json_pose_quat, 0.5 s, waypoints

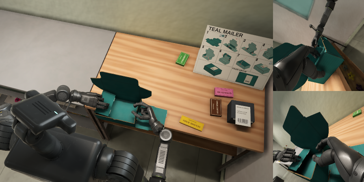R 372 -150 853, 2 98 -17, 99 1 14, 23, tips 23 33 123, 23 71 125, 8 69 125, -9 41 64, -21 40 58. L 360 40 844, 39 -41 -83, 17 91 -37, 57, tips 14 -11 125, 24 -83 126, 6 -83 125, -10 -40 66, -21 -39 60. Base. Camera -88 -335 1969, 45 16 -88, 28 -96 -4
{"right": {"position": [0.372, -0.150, 0.853], "rotation": [0.418, -0.507, -0.574, -0.488], "gripper": 0.023, "thumb": [0.023, 0.033, 0.123], "index": [0.023, 0.071, 0.125], "middle": [0.008, 0.069, 0.125], "ring": [-0.009, 0.041, 0.064], "little": [-0.021, 0.040, 0.058]}, "left": {"position": [0.360, 0.040, 0.844], "rotation": [0.213, 0.046, 0.955, -0.203], "gripper": 0.057, "thumb": [0.014, -0.011, 0.125], "index": [0.024, -0.083, 0.126], "middle": [0.006, -0.083, 0.125], "ring": [-0.010, -0.040, 0.066], "little": [-0.021, -0.039, 0.060]}, "base": [0.000, 0.000, 0.000]}

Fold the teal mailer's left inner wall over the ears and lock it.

{"right": {"position": [0.374, -0.151, 0.845], "rotation": [0.421, -0.510, -0.571, -0.486], "gripper": 0.034, "thumb": [0.015, 0.023, 0.124], "index": [0.023, 0.070, 0.125], "middle": [0.006, 0.071, 0.125], "ring": [-0.010, 0.041, 0.065], "little": [-0.021, 0.039, 0.058]}, "left": {"position": [0.364, 0.039, 0.835], "rotation": [0.215, 0.022, 0.970, -0.108], "gripper": 0.042, "thumb": [0.015, -0.019, 0.124], "index": [0.024, -0.079, 0.125], "middle": [0.006, -0.076, 0.125], "little": [-0.021, -0.040, 0.059]}}
